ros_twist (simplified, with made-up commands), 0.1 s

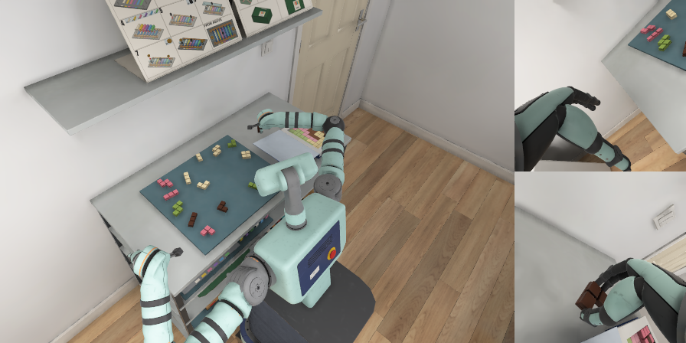R 628 -418 84, 13 -14 -98, 73 -66 19, 40, tips 13 13 104, 18 65 105, 3 65 105. L 338 419 197, 0 0 -100, -100 -10 0, 81, tips 13 10 103, 18 -89 104, 3 -90 105. Base. Camera -190 533 1134, 44 -51 -74, -73 -68 3

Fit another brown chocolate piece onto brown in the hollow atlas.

right_twist: {linear: {x: -0.052, y: -0.174, z: -0.003}, angular: {x: -0.08, y: -0.03, z: -0.74}}
right_gripper: {position: 0.025}
right_thumb: {thumb_x: 0.000, thumb_y: 0.000, thumb_z: 0.000}
right_index: {index_x: 0.000, index_y: 0.000, index_z: 0.000}
right_middle: {middle_x: 0.000, middle_y: 0.000, middle_z: 0.000}
left_twist: {linear: {x: 0.000, y: 0.000, z: 0.000}, angular: {x: 0.00, y: 0.00, z: 0.00}}
left_gripper: {position: 0.081}
left_thumb: {thumb_x: 0.000, thumb_y: 0.000, thumb_z: 0.000}
left_index: {index_x: 0.000, index_y: 0.000, index_z: 0.000}
left_middle: {middle_x: 0.000, middle_y: 0.000, middle_z: 0.000}
cmd_vel: {linear: {x: 0.000, y: 0.000}, angular: {z: 0.00}}
